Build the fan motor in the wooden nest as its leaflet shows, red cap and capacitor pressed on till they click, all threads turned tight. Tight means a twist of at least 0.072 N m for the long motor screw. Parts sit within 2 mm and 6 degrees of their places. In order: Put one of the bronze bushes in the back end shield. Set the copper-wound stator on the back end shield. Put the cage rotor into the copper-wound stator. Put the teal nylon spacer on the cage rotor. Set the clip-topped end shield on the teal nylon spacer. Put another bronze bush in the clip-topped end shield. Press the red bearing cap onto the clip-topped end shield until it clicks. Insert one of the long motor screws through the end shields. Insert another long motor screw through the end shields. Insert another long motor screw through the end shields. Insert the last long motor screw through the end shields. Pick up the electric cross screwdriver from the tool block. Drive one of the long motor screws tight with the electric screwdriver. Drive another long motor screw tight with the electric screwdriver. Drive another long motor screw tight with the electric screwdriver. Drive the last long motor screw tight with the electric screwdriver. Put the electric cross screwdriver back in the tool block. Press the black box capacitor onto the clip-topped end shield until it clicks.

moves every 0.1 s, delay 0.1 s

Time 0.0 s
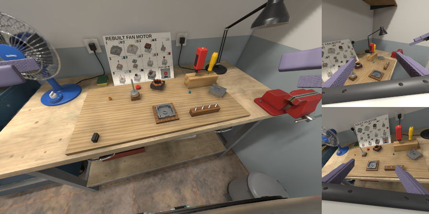C546 R558525296451550571586542530128e634545217 L438523300579507561561477424128e377583221

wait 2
R500498502500501501500
R501496506501502502500
R502493511502503503500
R503490514503504504500
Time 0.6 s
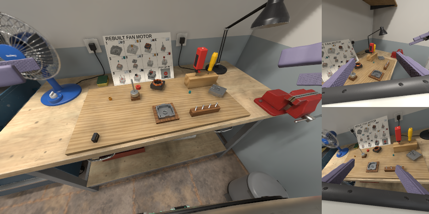C546 R558523298451547574585544528128e634544218 L438523300579507561561477424128e377583221

R503487517504505505500
R504484520506506507500
R504481523507507508500
R505478525507507509500
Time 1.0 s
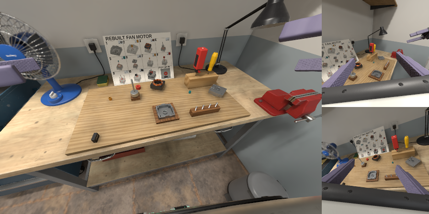C546 R560516307454537581583551524128e635543219 L438523300579507561561477424128e376583221

R505475526508507510500
R505472526510507511500
R504470526511506511500
R503469526512505511500
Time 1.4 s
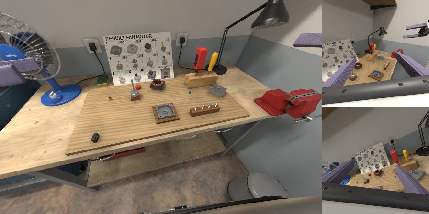C546 R562506318458521588577559523128e635541222 L438523300579507561561477424128e377583221

R501468524513503511500
R498467521514501511500
R495467517514499511500
R491470513514496510500
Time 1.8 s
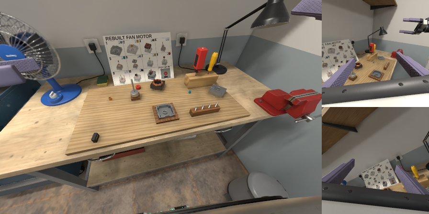C546 R561492328459496591568566534128e636538226 L438523300579507561561477424128e376583221

R485473509514494508500
R480477505514491507500
R474482501513488505500e499496512
R469490496511485503500e500495512
